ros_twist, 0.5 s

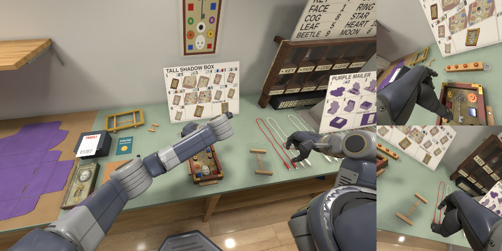R 341 -450 142, 0 0 -100, 98 -20 0, 24, tips 15 19 124, 15 74 125, 7 43 74, -10 40 66, -21 39 59. L 507 -103 82, 6 4 -100, -81 -58 -7, 71, tips 15 12 123, 15 -104 124, 7 -44 74, -10 -40 66, -22 -39 59. Base. Camera 111 -16 619, 67 -11 -74, -17 -99 0

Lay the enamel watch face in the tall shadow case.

right_twist: {linear: {x: 0.000, y: 0.000, z: 0.000}, angular: {x: 0.00, y: 0.00, z: 0.00}}
right_gripper: {position: 0.024}
right_thumb: {thumb_x: 0.000, thumb_y: 0.000, thumb_z: 0.000}
right_index: {index_x: 0.000, index_y: 0.000, index_z: 0.000}
right_middle: {middle_x: 0.000, middle_y: 0.000, middle_z: 0.000}
right_ring: {ring_x: 0.000, ring_y: 0.000, ring_z: 0.000}
right_little: {little_x: 0.000, little_y: 0.000, little_z: 0.000}
left_twist: {linear: {x: -0.040, y: 0.088, z: -0.001}, angular: {x: 0.01, y: 0.02, z: -0.40}}
left_gripper: {position: 0.048}
left_thumb: {thumb_x: 0.000, thumb_y: -0.033, thumb_z: -0.002}
left_index: {index_x: 0.001, index_y: 0.036, index_z: -0.008}
left_middle: {middle_x: 0.000, middle_y: 0.000, middle_z: 0.000}
left_ring: {ring_x: 0.000, ring_y: 0.000, ring_z: 0.000}
left_little: {little_x: 0.000, little_y: 0.000, little_z: 0.000}
cmd_vel: {linear: {x: 0.000, y: 0.000}, angular: {z: 0.000}}
